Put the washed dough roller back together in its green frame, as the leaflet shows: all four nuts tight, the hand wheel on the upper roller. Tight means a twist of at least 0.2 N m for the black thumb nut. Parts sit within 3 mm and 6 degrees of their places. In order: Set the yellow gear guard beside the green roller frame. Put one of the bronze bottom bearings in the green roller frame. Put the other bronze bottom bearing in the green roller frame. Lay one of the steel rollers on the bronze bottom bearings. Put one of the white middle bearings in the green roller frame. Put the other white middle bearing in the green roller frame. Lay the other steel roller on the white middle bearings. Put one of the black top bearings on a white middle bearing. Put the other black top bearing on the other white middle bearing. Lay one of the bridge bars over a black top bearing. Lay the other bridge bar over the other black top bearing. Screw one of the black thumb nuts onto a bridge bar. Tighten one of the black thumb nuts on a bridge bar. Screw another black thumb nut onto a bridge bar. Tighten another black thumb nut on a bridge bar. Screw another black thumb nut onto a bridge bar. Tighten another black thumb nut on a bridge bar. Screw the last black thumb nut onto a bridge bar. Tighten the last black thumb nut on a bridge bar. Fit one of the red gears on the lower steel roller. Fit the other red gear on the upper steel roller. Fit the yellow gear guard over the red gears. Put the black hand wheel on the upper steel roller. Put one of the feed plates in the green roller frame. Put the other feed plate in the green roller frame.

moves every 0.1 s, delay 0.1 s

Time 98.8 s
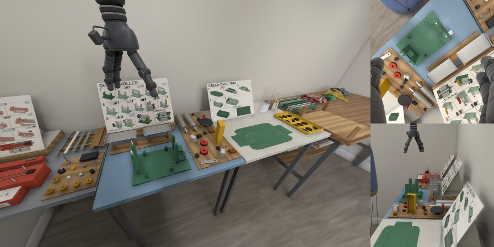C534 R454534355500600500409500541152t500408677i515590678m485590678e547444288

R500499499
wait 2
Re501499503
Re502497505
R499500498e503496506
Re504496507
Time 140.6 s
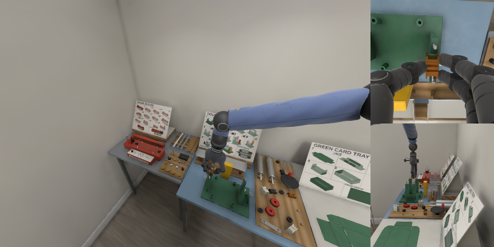C534 R540662363498600501409498541015t500480676i515518678m485519678e631532321

hold
R498501501500500499500
R497503501
R497504500
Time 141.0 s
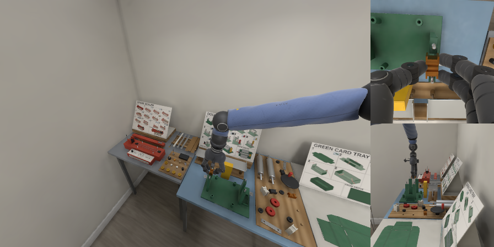C534 R540663364499600501409499541015t500480676i515518678m485519678e630532322

R498504500
R499504499
R499504499
hold
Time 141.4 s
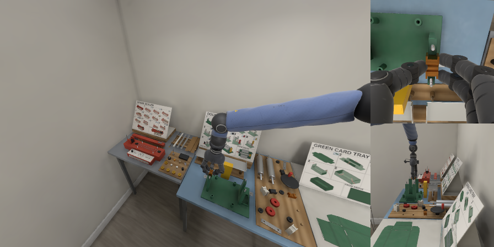C534 R540665363499600501409499541015t500480676i515518678m485519678e630533323

hold
hold
R499509499
R499520499
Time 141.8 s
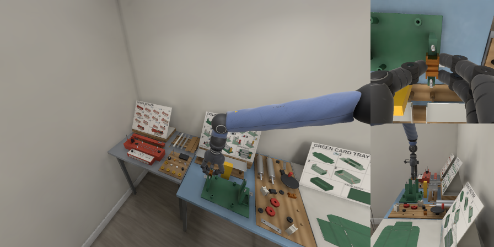C534 R540666364499600501409499541015t500481676i515518678m485519678e630534323

R499527499e497520505
R498528500e497519505
R498527499e498520504
R499524498
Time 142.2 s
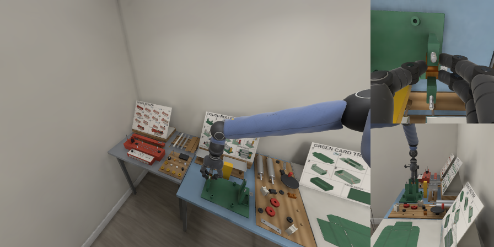C534 R540678364499600501409499542015t500481676i515518678m485519678e628541325

R499518499
R498511499
R498505499
hold
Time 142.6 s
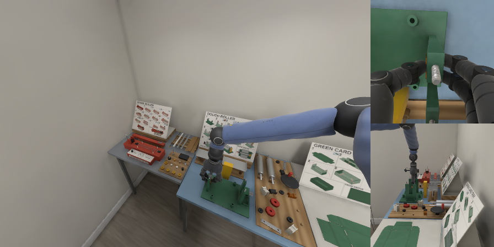C534 R540685363499600501409499541015t500481676i515518678m485519678e628547326

hold
Rt500514495i500488496m500489496
Rt500505499i500496499m500496499
Rt500499500i500501500m500501500
Rt500498500i500502500m500502500
Rt500497500i500503500m500503500
Rt500496500i500504500m500504500
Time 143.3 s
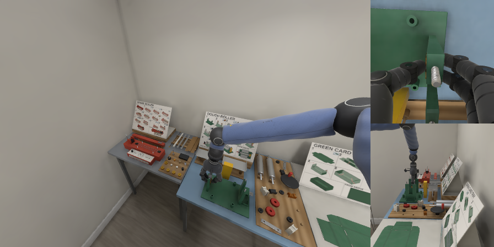C534 R540685363499600501409499541020t500478677i515520678m485521678e628548326

R499499500t500488500i500512500m500512500
Ri500512500
hold
hold
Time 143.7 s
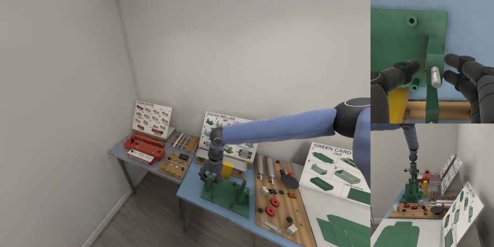C534 R540685364499600501409499541042t500467677i515531678m485531678e628548326

hold
hold
R499497499
R499486499
R499473500
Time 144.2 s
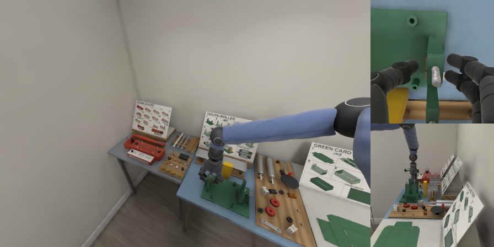C534 R540684363499600501409499541045t500466677i515533678m485533678e628548326

R498463500e503474495
R498458500e503470494
R499455500e502469493
R501456500500499500500
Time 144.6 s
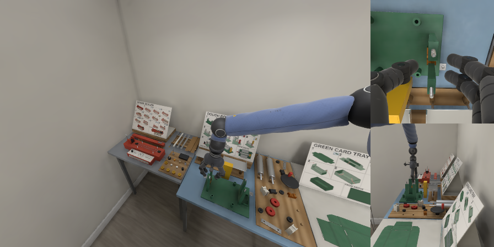C534 R540666364499600502409499541045t500466677i515533678m485533678e630534323

R514465497500489500500
R528476496500478499500
R538487494500472499500
R541495493500469499500e526488476
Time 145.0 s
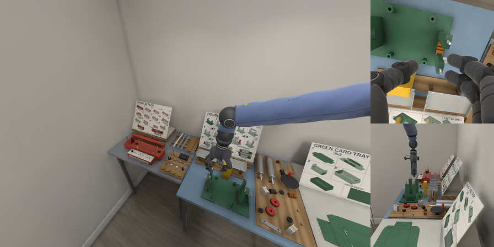C534 R548655363499600502402499521045t500466677i515533678m485533678e635526317

R542499494500468500500e525488475
R541499494500468500500e524490475
R542499493500467499500
R542498493500468499500
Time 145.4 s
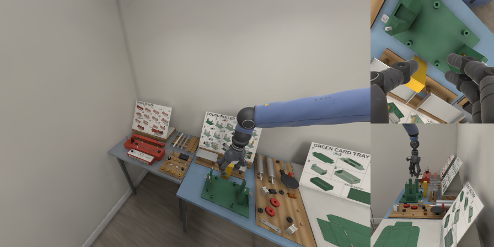C534 R567655360499600501404499473045t500466677i515533678m485533678e646520306

R542498493500468499500
R541498494501468500500e521492473
R542499493501467500500
R542499493501468499500
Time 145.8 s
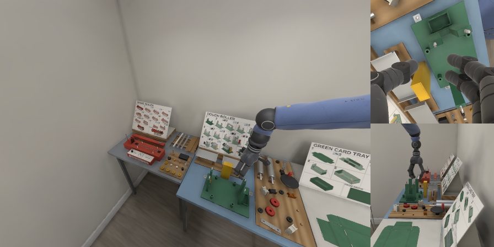C534 R588655357498600501432500427045t500466677i515533678m485533678e658516291

R541499493500468499500
R541499494500468499500e523509473
R542498494501468499500e523511472
R542499494501468499500e522513472
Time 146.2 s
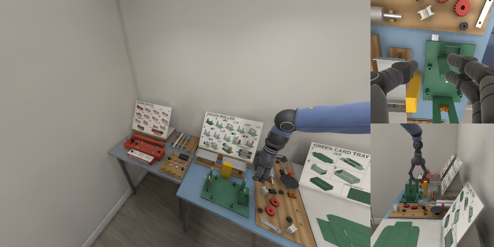C534 R604655355498600501468500405045t500466677i515533678m485533678e665516283

R542498494500467499500e521514473
R541499493500468499500e518510474
R542499493500467499500e519514473
R542499493500467499500e516514476
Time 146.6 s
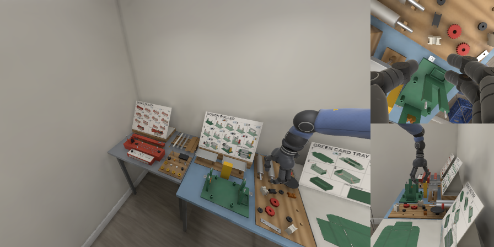C534 R623655353498600500516501401045t500466677i515533678m485533678e674520271

R542499493501468499500e513507476
R542498494501468499500e513511477
R541501494500468499500e512513480
R542506493500467499500
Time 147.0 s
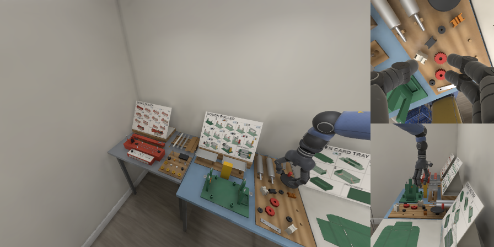C534 R642655350498600500561501421045t500466677i515533678m485533678e680524260

R541512494501468498500e509513484
R539519494501470498500e510522486
R533528494500474499500
R526536495500480499500e506528498
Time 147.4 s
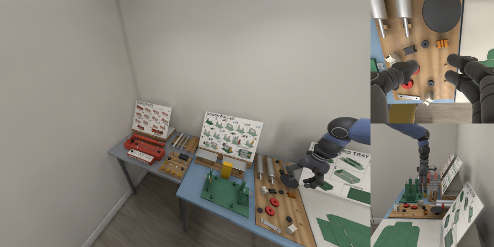C534 R660662348499600500590500457045t500466677i515533678m485533678e684530253

R516539497501487499500e506535499
R508540498501492499500
R503533499
R499525499
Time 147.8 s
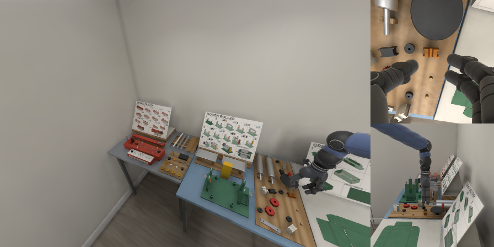C534 R667681347500600499597500474045t500466677i515533678m485533678e686544253

R498513499501500499500
hold
hold
hold
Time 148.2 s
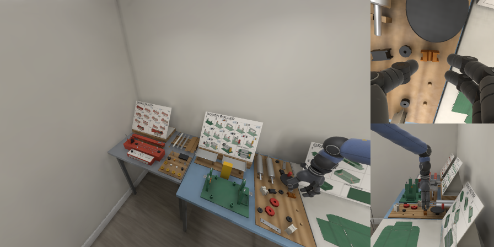C534 R667685347500600500597499474045t500466677i515533678m485533678e686546254

R498508500
R497517500
R497522500
R497522500500500500500
